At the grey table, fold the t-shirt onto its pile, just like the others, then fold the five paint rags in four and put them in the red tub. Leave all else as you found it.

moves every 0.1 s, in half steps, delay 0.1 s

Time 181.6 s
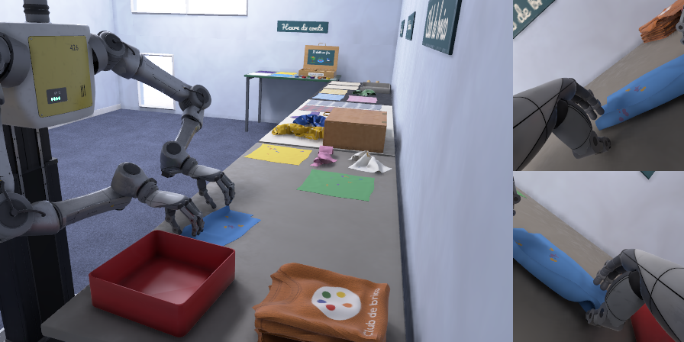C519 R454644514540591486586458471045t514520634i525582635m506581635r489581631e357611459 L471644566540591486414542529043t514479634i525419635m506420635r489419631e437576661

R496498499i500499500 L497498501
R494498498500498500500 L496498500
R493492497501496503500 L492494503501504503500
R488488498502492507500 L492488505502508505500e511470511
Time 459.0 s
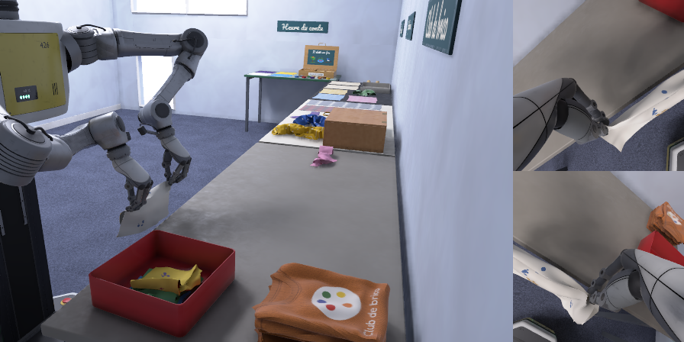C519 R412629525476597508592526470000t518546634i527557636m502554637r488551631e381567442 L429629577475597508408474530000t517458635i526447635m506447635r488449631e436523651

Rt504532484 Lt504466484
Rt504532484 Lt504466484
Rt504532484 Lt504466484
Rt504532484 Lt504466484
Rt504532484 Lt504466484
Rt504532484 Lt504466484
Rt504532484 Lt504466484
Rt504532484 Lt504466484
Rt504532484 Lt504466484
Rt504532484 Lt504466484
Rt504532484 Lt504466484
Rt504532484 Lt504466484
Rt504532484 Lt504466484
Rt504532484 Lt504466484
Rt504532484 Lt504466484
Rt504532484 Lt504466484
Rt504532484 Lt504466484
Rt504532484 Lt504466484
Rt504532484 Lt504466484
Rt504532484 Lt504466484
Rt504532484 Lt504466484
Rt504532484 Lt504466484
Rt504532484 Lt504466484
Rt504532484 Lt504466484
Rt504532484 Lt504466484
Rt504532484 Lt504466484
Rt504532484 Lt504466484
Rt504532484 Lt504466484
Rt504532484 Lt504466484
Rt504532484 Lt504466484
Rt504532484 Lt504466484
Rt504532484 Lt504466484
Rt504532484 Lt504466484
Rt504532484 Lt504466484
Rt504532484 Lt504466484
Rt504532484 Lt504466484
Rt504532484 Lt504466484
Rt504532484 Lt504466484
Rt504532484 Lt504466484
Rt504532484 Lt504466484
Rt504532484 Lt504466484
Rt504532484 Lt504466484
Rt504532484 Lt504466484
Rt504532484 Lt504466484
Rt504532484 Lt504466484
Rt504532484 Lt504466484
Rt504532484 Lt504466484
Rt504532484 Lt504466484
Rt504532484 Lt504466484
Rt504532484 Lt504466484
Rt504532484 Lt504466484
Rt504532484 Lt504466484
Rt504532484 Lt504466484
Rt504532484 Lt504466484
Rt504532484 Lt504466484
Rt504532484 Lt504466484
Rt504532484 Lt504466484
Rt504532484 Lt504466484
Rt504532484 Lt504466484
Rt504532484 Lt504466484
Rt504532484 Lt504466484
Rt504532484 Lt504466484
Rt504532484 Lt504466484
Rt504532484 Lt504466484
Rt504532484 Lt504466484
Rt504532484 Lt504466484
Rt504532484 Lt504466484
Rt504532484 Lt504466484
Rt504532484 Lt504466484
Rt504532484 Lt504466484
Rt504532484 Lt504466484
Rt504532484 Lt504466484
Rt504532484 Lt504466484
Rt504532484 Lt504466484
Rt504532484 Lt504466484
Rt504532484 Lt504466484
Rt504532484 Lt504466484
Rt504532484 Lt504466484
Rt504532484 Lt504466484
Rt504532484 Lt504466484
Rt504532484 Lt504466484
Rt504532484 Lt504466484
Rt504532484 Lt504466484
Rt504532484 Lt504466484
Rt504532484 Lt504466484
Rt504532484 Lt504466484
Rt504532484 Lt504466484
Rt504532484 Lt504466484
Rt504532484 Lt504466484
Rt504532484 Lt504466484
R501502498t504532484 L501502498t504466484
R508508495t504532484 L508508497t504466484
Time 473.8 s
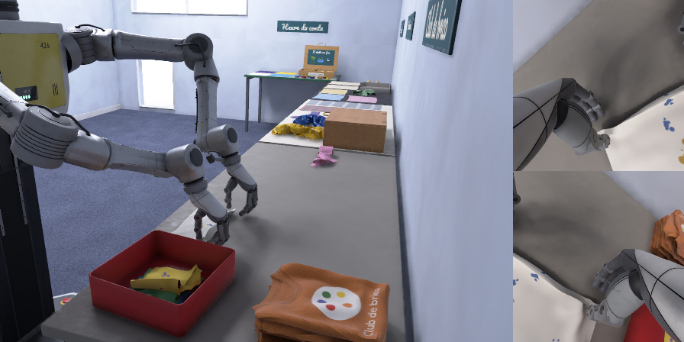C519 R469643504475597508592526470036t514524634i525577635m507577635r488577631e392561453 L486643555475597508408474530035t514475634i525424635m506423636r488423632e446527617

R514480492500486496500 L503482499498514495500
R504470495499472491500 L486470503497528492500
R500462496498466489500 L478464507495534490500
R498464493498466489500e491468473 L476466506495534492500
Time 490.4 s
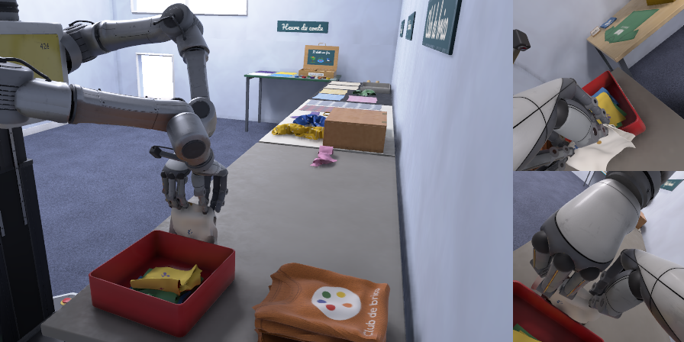C519 R470611481501600501535498594000t517540634i525553635m507556636r488552631e383535430 L449611487500600499535501594000t517459634i527446635m506444636r488448631e440507573

R488506474t504533485 L488508476t504468485
R488506476t504533485 L488508476t504468485
R488506476t504533485e497500497 L488506476t504468485
R488506476t504533485 L486506475t504468485
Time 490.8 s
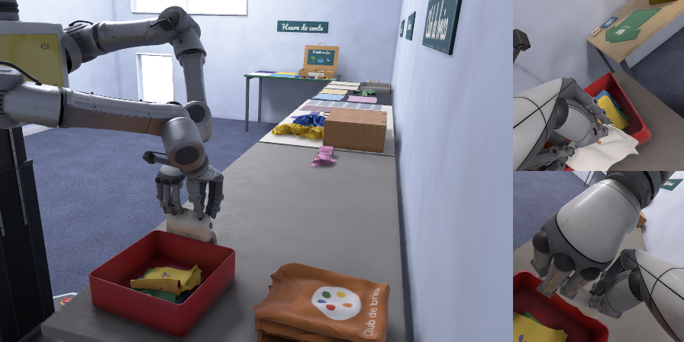C519 R467612475501600502535498594000t517540634i525553635m507556636r488552631e380536428 L447612481499600499535501594000t517459634i527446635m506444636r488448631e438508568

R488510474t504533485 L488510476t504468485
R488516476t504533485 L488516476t504468485
R488516474t504533485 L490516477t504468485
R488516474t504533485 L488516476t504468485
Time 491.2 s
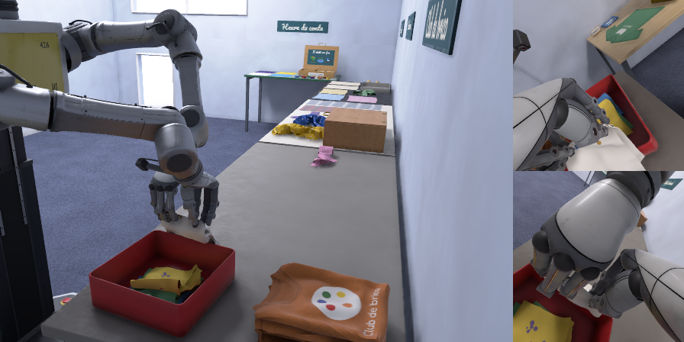C519 R466614470501600501535498594000t517540634i525553635m507556636r488552631e379537426 L445614476500600499535501594000t517459634i527446635m506444636r488448631e437511564

R490516477t504533485 L488516476t504468485
R489516479t504533485 L488518476t504468485
R488518476t504533485 L488518476t504468485
R488518474t504533485 L488516476t504468485
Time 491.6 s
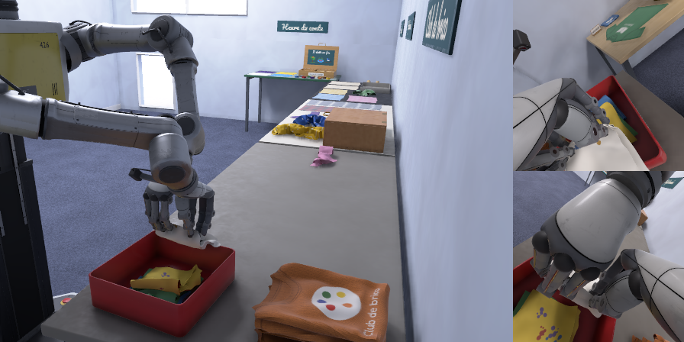C519 R463617464501600502535498594000t517540634i525553635m507556636r488552631e376539424 L443618470499600500535501594000t517459634i527446635m506444636r488448631e434515559

R488518476t504533485 L486518475t504468485
R488520476t504533485e500506500 L488520476t504468485e489534479
R488520476t504533485 L487520478t504468485e491540484
R490518477t504533485 L489520479t504468485e489540483
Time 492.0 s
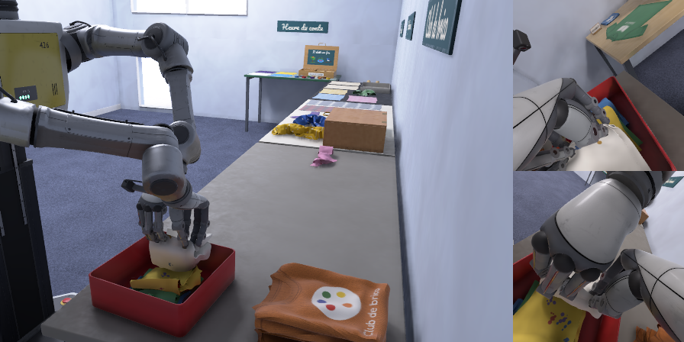C519 R461622458501600501535498594000t517540634i525553635m507556636r488552631e374541422 L441622463500600500535501594000t517459634i527446635m506444636r488448631e431522553

R490520477t504533485 L489520479t504468485e487540482
R490520477t504533485 L487520478t504468485e486542480
R489520479t504533485 L489518479t504468485e485540484
R490518481t504533485 L490518481t504468485
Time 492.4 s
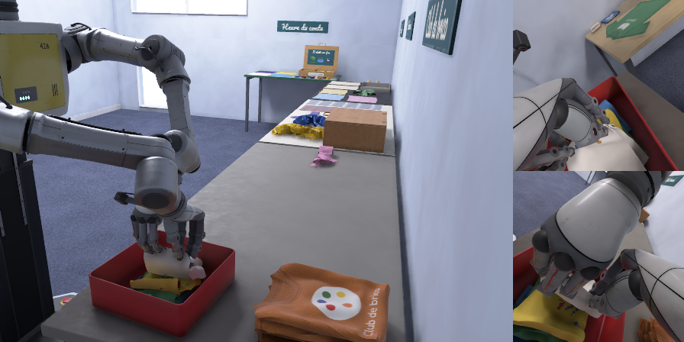C519 R459626453501600502535498594000t517540634i525553635m507556636r488552631e372543422 L439626458500600499535501594000t517459634i527446635m506444636r488448631e429528551

R491516484t504533485 L491518484t504468485
R490516486t504533485 L490516486t504468485
R491516484t504533485 L490516486t504468485e483536487
R491516484t504533485 L491516484t504468485e482542487
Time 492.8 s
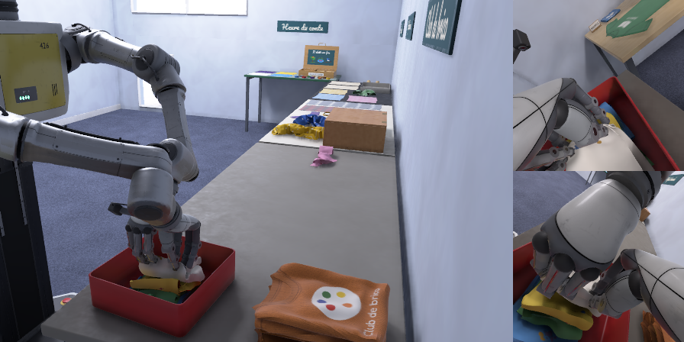C519 R457630448501600502535498594000t517540634i525553635m507556636r488552631e371546422 L437630453499600499535501594000t517459634i527446635m506444636r488448631e426536547

R491518484t504533485 L491518484t504468485e478542485
R492520482t504533485 L489520483t504468485e474546484
R492516486t504533485 L490516488t504468485
R495508496t504533485 Lt504468485
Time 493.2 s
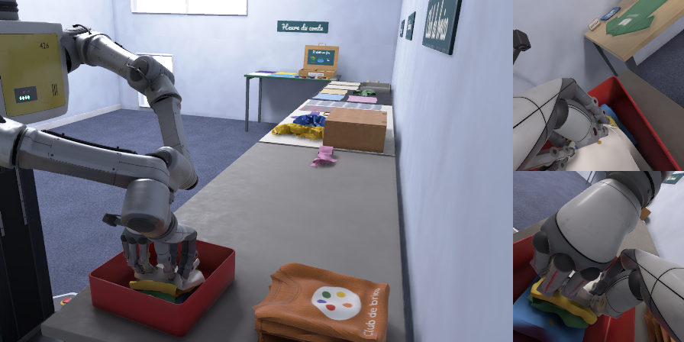C519 R456634444501600502535498594000t517540634i525553635m507556636r488552631e370549422 L436634449499600499535501594000t517459634i527446635m506444636r488448631e421544544

Rt504533485 Lt504468485
Rt504533485 Lt504468485
Rt504533485 Lt504468485
Rt504533485 Lt504468485
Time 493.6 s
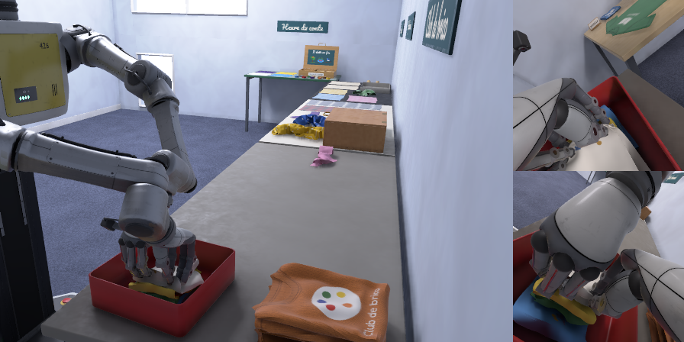C519 R456634443500600501535499594000t517540634i525553635m507556636r488552631e370549422 L435634449500600499535501594000t517459634i527446635m506444636r488448631e421544544

Rt504533485 Lt504468485
Rt504533485 Lt504468485
Rt504533485 Lt504468485
Rt504533485 L500500506t504468485
Rt504533485 Lt504468485
Rt504533485 L498500506t504468485
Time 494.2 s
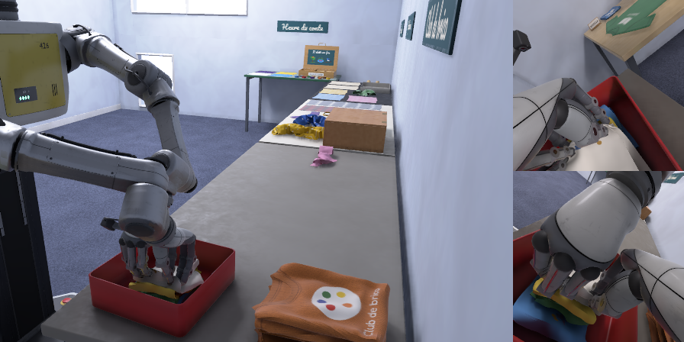C519 R456634443500600501535499594000t517540634i525553635m507556636r488552631e370549422 L435635449500600499535501594000t517459634i527446635m506444636r488448631e421544544

Rt504533485 Lt504468485
Rt504533485 Lt504468485
Rt504532485 Lt504469486i494516493m500511495
R497500501t502521491i498493497m499497497r500506501 L497502503t502480491i496507496m500503497r500494501
R498502499t500502498i500508500m500509499r500514501 L497502501t499499498i500491500m500491499r500489501
R498502499t498489500i501517500m500512499r500518501 L496502500t498512501i502486500m500488500r500478502e492520499
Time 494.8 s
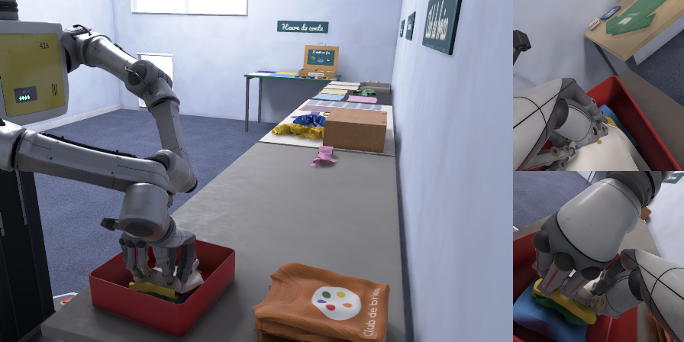C519 R456634443500600501535499594000t517541634i525554636m506557635r488555632e370549422 L435635449500600499535501594000t517458633i524442636m506443636r488445632e421545544

R497502501t498486501i500518500m500514500r500511499 Lt497516502i500485500m500486500r500484500e495522502
R497502501i500514500m500510501r500508499 L497502503r500492499
R496502500i500505500m500505501r500505499 L497502501t499504500i500497500m500495500r500498499
R496502500t500499500 L497502501m500499500
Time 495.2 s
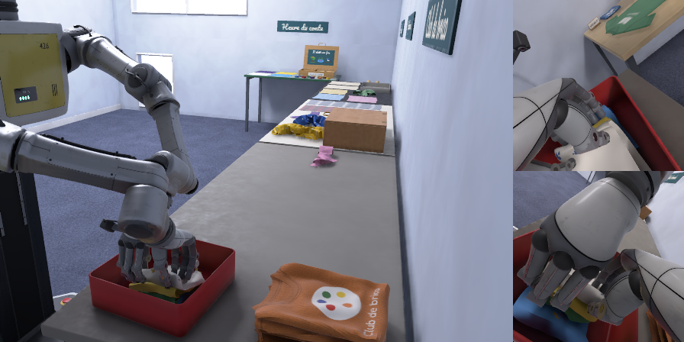C519 R456635443500600501535499594028t515529634i525573635m506573635r488571631e370549422 L435635448500600499535501594029t515472635i525426636m506427635r488427632e421547544

R496502499i500499500 L497502501
R498502499 L496502500e490522498
hold
L499502504
